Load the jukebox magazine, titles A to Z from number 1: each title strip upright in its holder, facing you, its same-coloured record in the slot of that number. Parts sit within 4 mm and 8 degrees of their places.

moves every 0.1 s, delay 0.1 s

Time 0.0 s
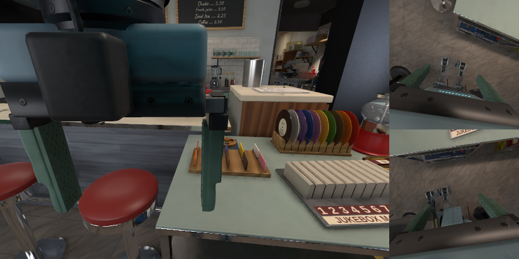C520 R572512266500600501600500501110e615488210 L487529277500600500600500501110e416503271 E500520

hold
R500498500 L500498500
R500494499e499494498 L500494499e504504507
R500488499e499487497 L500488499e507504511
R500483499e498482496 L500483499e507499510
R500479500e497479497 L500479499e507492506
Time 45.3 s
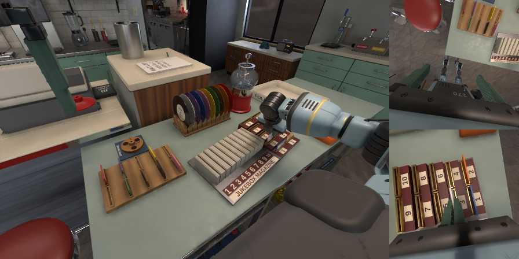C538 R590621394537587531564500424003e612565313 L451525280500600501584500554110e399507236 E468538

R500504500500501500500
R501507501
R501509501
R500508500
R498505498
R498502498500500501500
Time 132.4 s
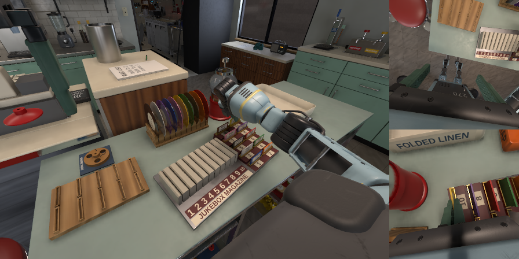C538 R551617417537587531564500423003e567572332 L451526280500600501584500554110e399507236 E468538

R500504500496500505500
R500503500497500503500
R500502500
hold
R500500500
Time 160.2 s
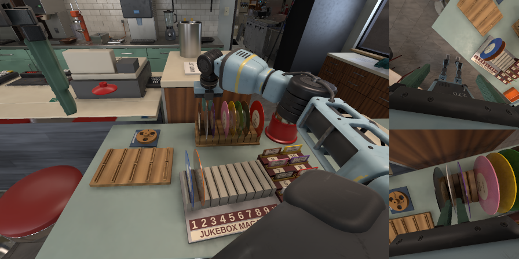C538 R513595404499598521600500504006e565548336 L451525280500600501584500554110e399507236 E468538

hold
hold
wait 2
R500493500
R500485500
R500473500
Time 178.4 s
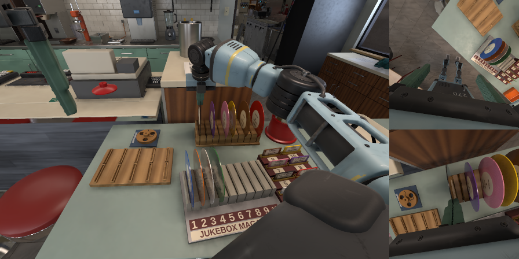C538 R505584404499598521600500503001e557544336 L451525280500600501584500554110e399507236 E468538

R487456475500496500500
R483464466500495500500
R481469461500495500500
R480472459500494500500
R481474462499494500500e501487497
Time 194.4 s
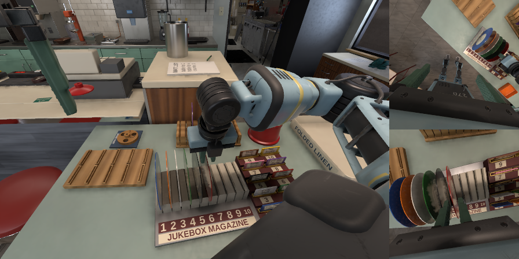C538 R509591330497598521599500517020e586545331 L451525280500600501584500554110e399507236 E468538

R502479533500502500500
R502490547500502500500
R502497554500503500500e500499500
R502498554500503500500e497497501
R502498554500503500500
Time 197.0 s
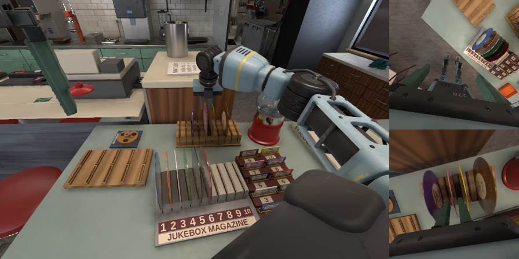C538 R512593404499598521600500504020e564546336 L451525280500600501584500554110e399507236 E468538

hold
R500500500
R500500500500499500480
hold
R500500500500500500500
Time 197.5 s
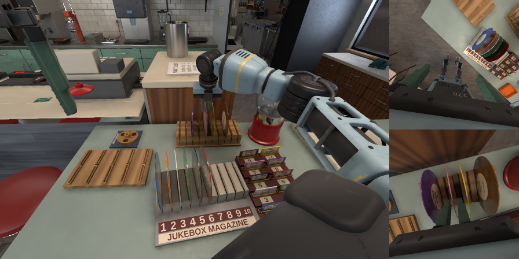C538 R512595404499598521600500504009e565547336 L451525280500600501584500554110e399507236 E468538

hold
hold
hold
R500492500
R500482500
R500466499
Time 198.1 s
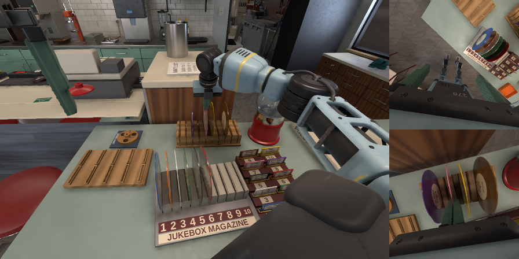C538 R512592404499598521600500504001e565547336 L451525280500600501584500554110e399507236 E468538

R500457495e499478499
R500461479500499500500
R502474461500498500500
R504488450500497500500
R504497445500497500500
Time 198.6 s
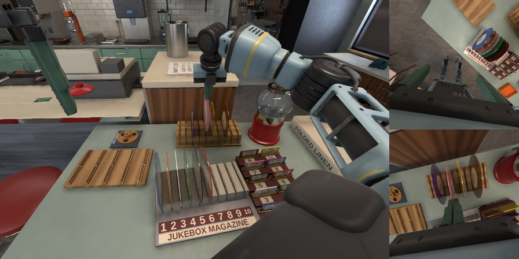C538 R513575392499598521600500506001e570539335 L451525280500600501584500554110e399507236 E468538

R504501442499497500500e532502492
R503501442499497500500e529500491
R503501442499497500500e523500492
R503501442499497500500e518500493
R504502442499497500500
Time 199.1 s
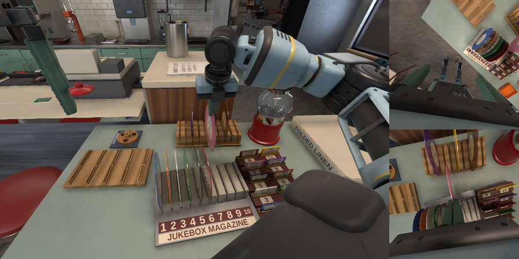C538 R514575361497598521599500512001e587540330 L451525280500600501584500554110e399507236 E468538

R504502443499497500500
R503505446499497500500
R502508452
R502511466499499500500
R501512481499499500500
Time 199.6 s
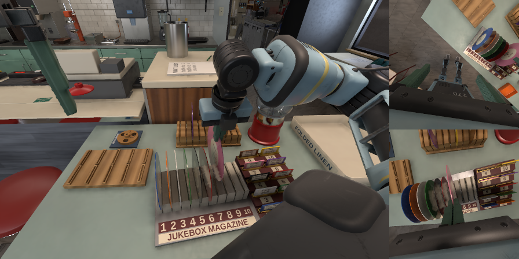C538 R516577334496598521599500517001e593540328 L451525280500600501584500554110e399507236 E468538

R500509493
R500504498
hold
hold
hold
R500504500
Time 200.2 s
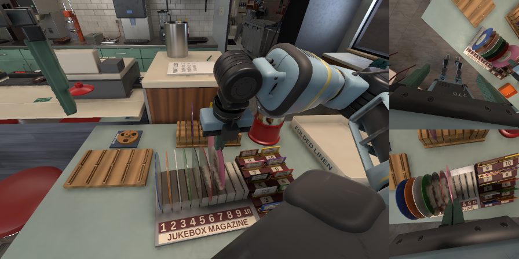C538 R516580330496598520599500517001e593541328 L451525280500600501584500554110e399507236 E468538

R501508501
R501510501
R500512500e501501499
R500515499
R500518500
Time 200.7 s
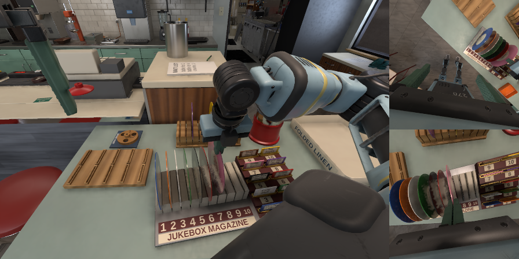C538 R516585331496598520599500517001e594543328 L451525280500600501584500554110e399507236 E468538

R500521499
R500519500
R500514500
R500508500
R500503500
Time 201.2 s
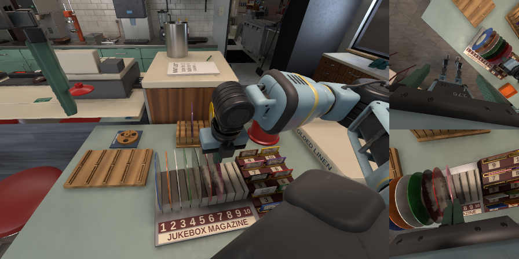C538 R516595331496598520599500517001e594547328 L451526280500600501584500554110e399507236 E468538

R500502500
hold
hold
R500502499500500500519
hold
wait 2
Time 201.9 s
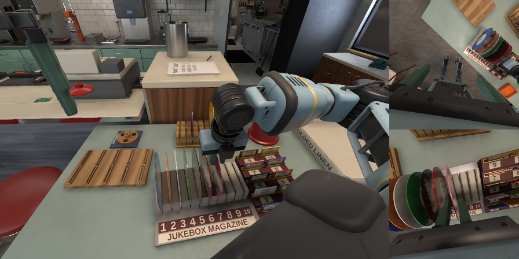C538 R516596331496598521599500517020e595547328 L451526280500600501584500554110e399507236 E468538

hold
hold
R500493501
R500484502
R498475508
R495471517
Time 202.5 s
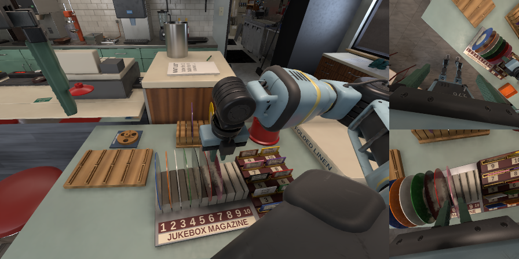C538 R516592331496598521599500517020e594546328 L451526280500600501584500554110e399507236 E468538

R490479532500502500500
R487491546500503499500e485494507
R486498552500503500500
R486497553500502500500
R486497552501502500500
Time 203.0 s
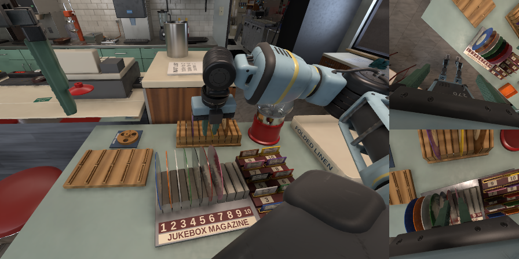C538 R510583352497598520599500513020e588542330 L451525280500600501584500554110e399507236 E468538

R486498552501503500500
R485499553501503500500e472496507
R485498553501503500500
R486498553501503500500
R486500552501503500500
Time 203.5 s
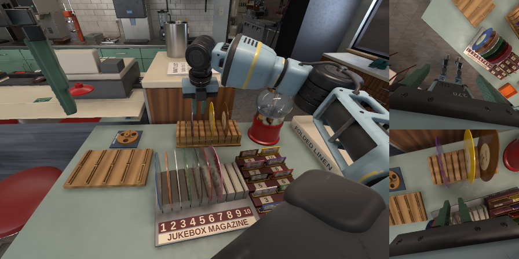C538 R503581381499598520600500508020e573541334 L451525280500600501584500554110e399507236 E468538

R487502547501502500500
R488505542501502500500
R492509530
R495511517
R498509508
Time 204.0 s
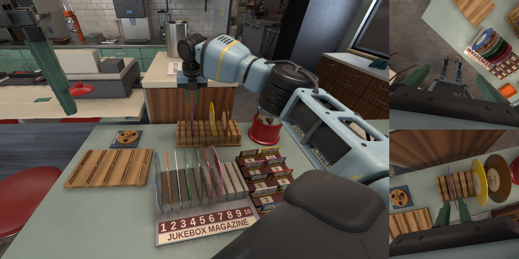C538 R497584401499598520600500505020e551541336 L451525280500600501584500554110e400507236 E468538

hold
hold
hold
hold
R501505500500501500500
R501510500
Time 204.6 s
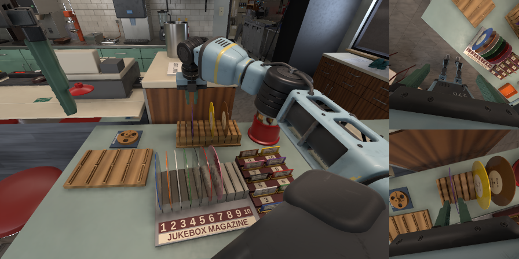C538 R497585403499598521600500505020e549542336 L451525280500600501584500554110e399507236 E468538

R501516500500501500500
R500518500
R500517500e503505500
R500511500
R500505500
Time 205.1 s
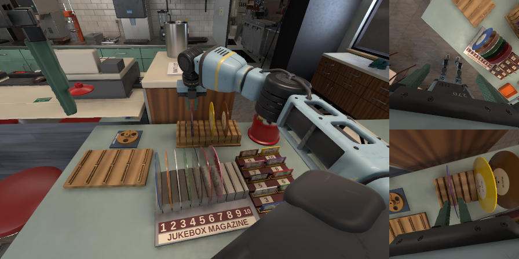C538 R497593403500598521600500503020e550546336 L451525280500600501584500554110e399507236 E468538

hold
hold
R500500500500500500480
hold
hold
hold
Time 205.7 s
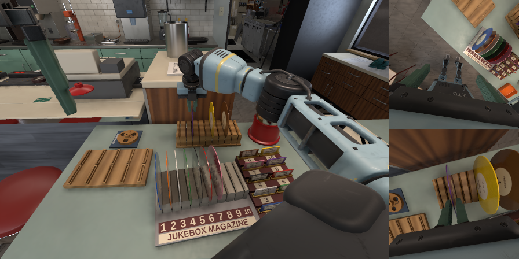C538 R497595403500598521600500503004e551546336 L451525280500600501584500554110e399507236 E468538

hold
hold
R500492500
R500482500
R500467499
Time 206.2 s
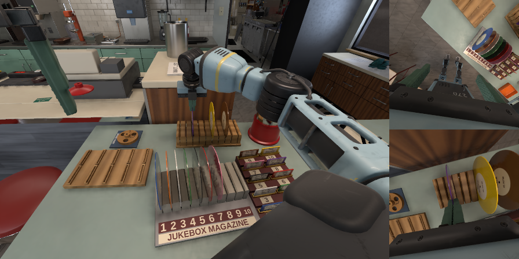C538 R497592403500598521600500503001e551546336 L451525280500600501584500554110e399507236 E468538

R501458497
R508462485500498500500
R517474472500496500500e541489500
R525487463500495500500e553495498
R528496457500495500500e555501495
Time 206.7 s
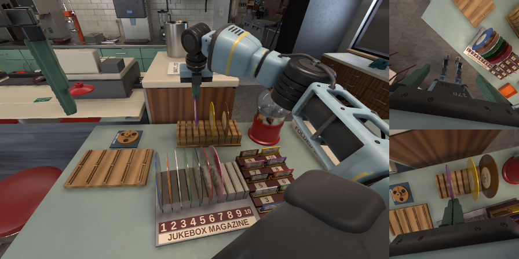C538 R502575394499598521600500507001e558538335 L451525280500600501584500554110e400507236 E468538

R527500453499495500500e552505492
R525502451499495500500e546504490
R522501450499496500500
R520501450499497500500
R516501451499498500500
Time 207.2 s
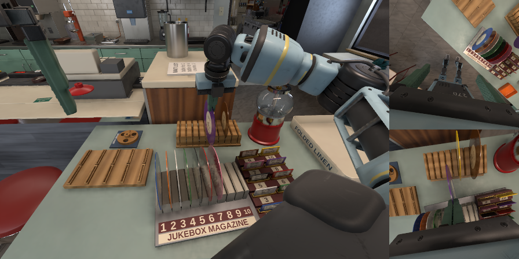C538 R515575369497598521599500516001e585539331 L451525280500600501584500554110e399507236 E468538

R513500452
R511500452
R509500453
R508503454e513498493
R508506456e512498493
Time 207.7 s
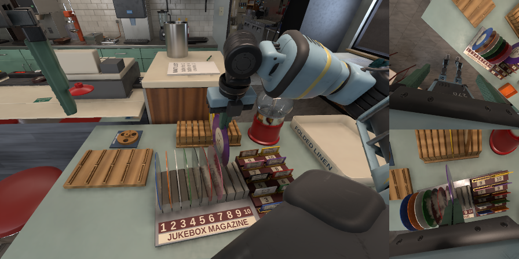C538 R521575344496598521599500517001e597541326 L451525280500600501584500554110e399507236 E468538

R506510466e509501495
R503514480
R502514491
hold
R500501500
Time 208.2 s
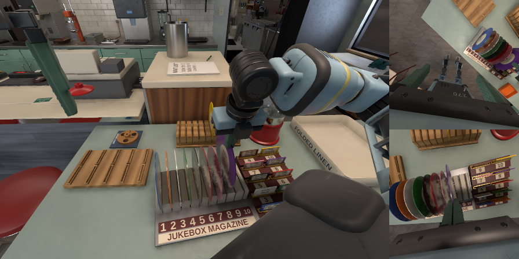C538 R524581332497598521599500517001e601542324 L451526280500600501584500554110e399507236 E468538

hold
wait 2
R499504500500499500500
R499508500
R500511500
R501512500
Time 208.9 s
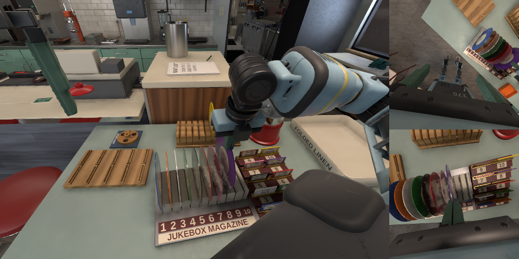C538 R523582332496598521598500518001e601542324 L451526280500600501584500554110e399507236 E468538

R500515500
R500518500
R500520500
R500519500
R500514500
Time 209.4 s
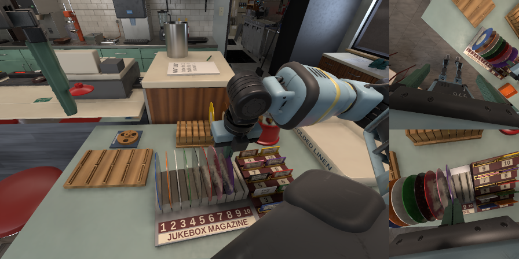C538 R523590332497598521598500518001e602546323 L451526280500600501584500554110e399507236 E468538

R500509500
hold
hold
R500501499500500500519
hold
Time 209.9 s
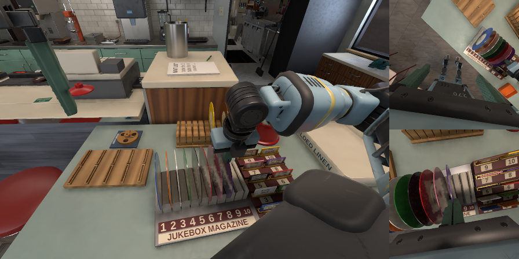C538 R523595332497598521598500518001e602547323 L451526280500600501584500554110e399507236 E468538

hold
hold
hold
hold
R500493501
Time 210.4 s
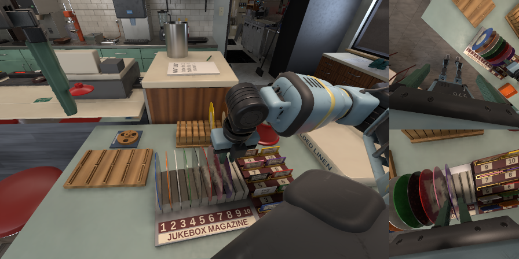C538 R523596332497598521598500518020e602547323 L451526280500600501584500554110e399507236 E468538

R500485502
R501475507
R502470516500501500500
R504479532500502500500e502491499
R507491546500503500500
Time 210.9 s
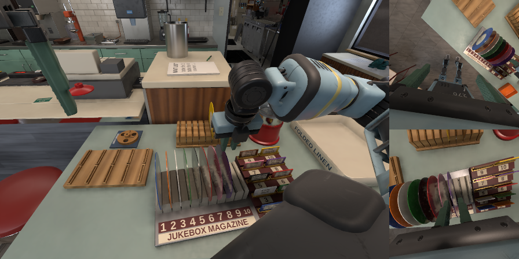C538 R524586335496598521599500517020e602545323 L451526280500600501584500554110e399507236 E468538

R508497553500503500500
R508498553500503500500
R508498553500503500500
R508498553501503500500
R507498553501503500500
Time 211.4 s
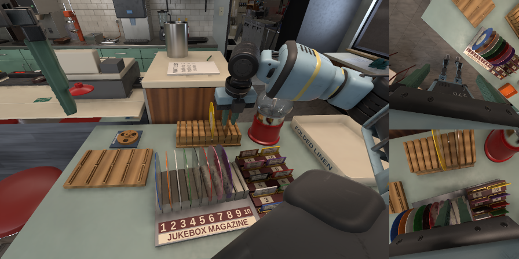C538 R529582365498598520599500511020e600544324 L451525280500600501584500554110e399507236 E468538

R507498553501503500500
R507498553501503500500e479495510
R507499553501503500500
R507501550501502500500
R506507544501502499500
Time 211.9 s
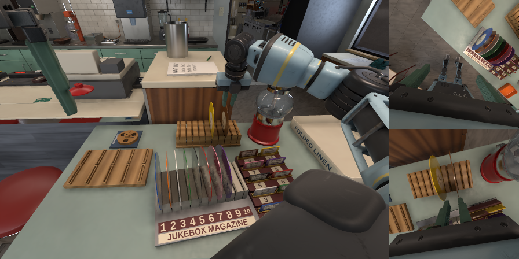C538 R532581391498598520600501506020e590543330 L451526280500600501584500554110e399507236 E468538

R504510530
R502511515501501500500
R501508505
hold
hold
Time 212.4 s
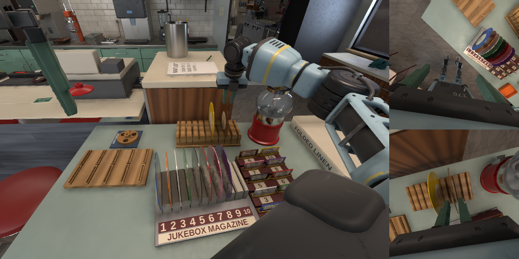C538 R535586404499598521600500504020e581544333 L451526280500600501584500554110e399507236 E468538

hold
hold
hold
R500504500
R500509500
R500515500
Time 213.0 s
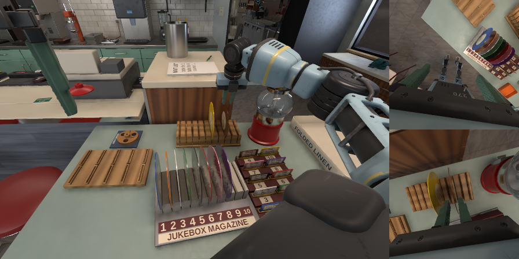C538 R534586404499598521600500504020e581544333 L451526280500600501584500554110e399507236 E468538

R500519500
R500517500
R500512500
hold
hold
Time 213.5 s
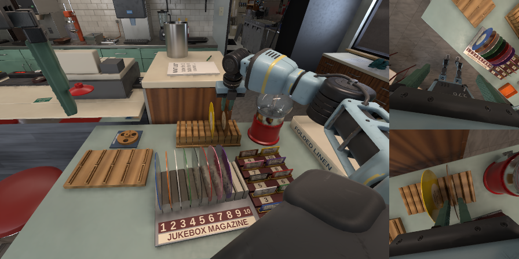C538 R534595404499598521600500504020e582548332 L451526280500600501584500554110e399507236 E468538

R500500500500500500480
hold
hold
hold
hold
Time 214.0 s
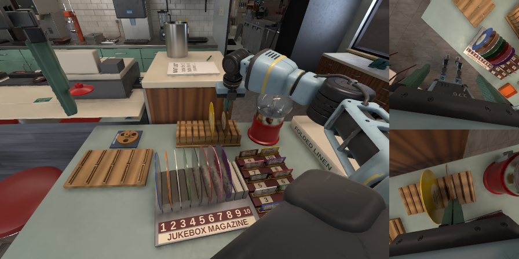C538 R534595404499598521600500504001e582548333 L451526280500600501584500554110e399507236 E468538

hold
R500492500
R500482500
R499467500e498484500
R499457496
R499461480500499500500
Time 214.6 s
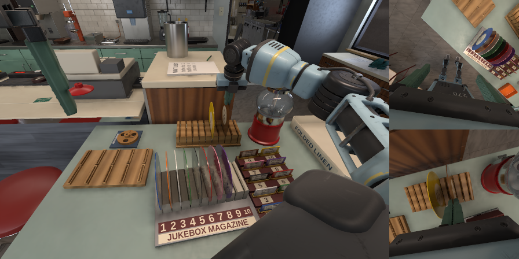C538 R534584404499598521600500504001e582544332 L451525280500600501584500554110e399507236 E468538

R498473463500498500500
R499487452500497500500
R498496446500497500500
R497501443499497500500
R497502443499497500500e526500486
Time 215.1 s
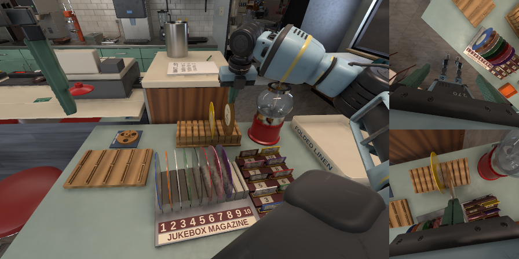C538 R533574381498598522600500508001e593541328 L451525280500600501584500554110e399507236 E468538

R498502443499497500500
R498501443499497500500
R497502443499497500500
R497503444499497500500
R497506447499497500500
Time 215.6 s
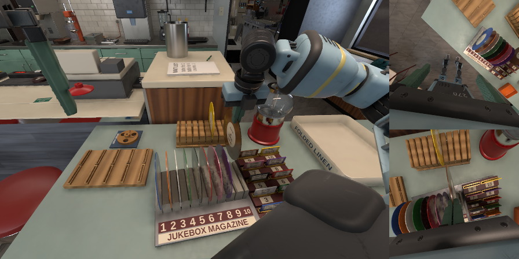C538 R532575351497598522599500514001e604542321 L451526280500600501584500554110e399507236 E468538

R498509452499497500500
R499511467
R499512482
R499509493
hold
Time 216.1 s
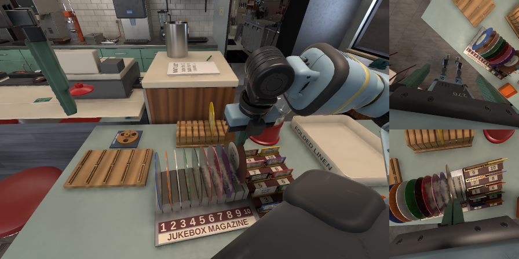C538 R531580334497598521599500517001e608543319 L451526280500600501584500554110e399507236 E468538

hold
R500500499
hold
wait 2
R500504500
R500508500500499500500
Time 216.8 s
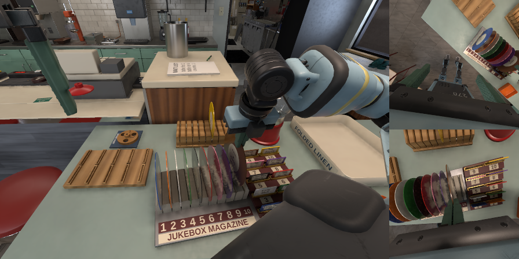C538 R531581333497598521599500517001e608543319 L451525280500600501584500554110e399507236 E468538

R500510500
R500512500
R500516499
R500518499
R500520500e503502498
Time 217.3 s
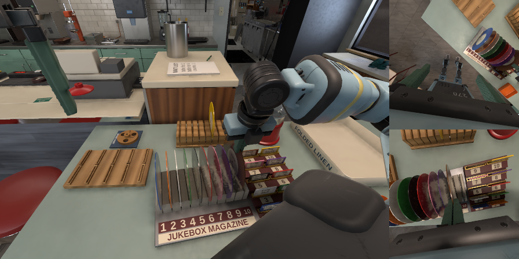C538 R531587333497598521598500518001e609545319 L451525280500600501584500554110e399507236 E468538

R500519500
R500514500
R500509499
R500504500
hold
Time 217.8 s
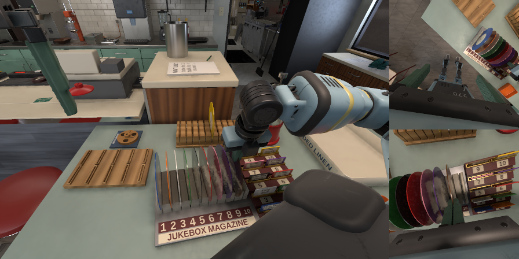C538 R531595333497598521598500518001e609547318 L451526280500600501584500554110e399507236 E468538

hold
R500502500499500500519
hold
hold
hold
hold
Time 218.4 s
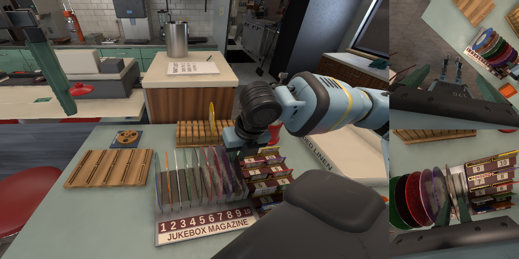C538 R531596333497598520598500518020e609547318 L451526280500600501584500554110e399507236 E468538

hold
R500493500
R500485501
R499475507
R497470515500501500500
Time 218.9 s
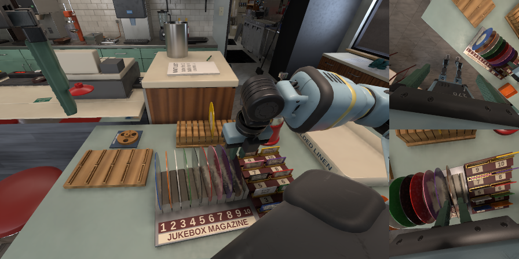C538 R531593333497598520598500518020e609546318 L451526280500600501584500554110e399507236 E468538

R494478531500502500500
R492491545500503500500
R492498551500503500500
R492498552501503500500e481496512
R491498552501503500500
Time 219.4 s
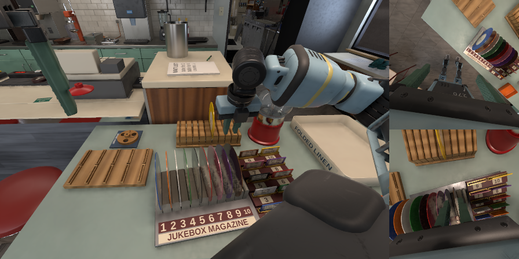C538 R527583354497598520599500513020e603544323 L451526280500600501584500554110e399507236 E468538

R491497552501503500500
R491497553501503500500
R492498553501503500500
R491499553
R491500552501502500500e466495511
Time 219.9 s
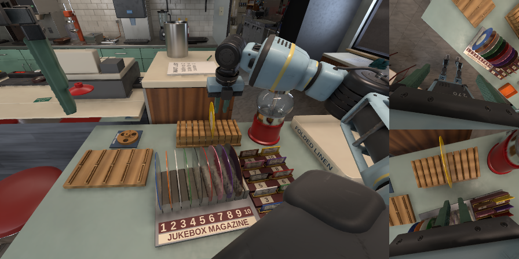C538 R523581382498598520600500508020e589543330 L451525280500600501584500554110e399507236 E468538

R492503549501503500500
R493505543501503500500
R495511529
R498512515
R500508506
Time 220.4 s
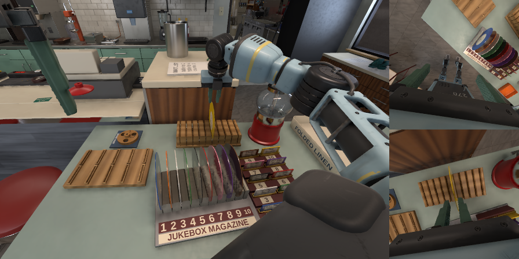C538 R519583402499598520600500504020e571542335 L451525280500600501584500554110e399507236 E468538

hold
hold
hold
hold
R501505500
R501510499500501500500
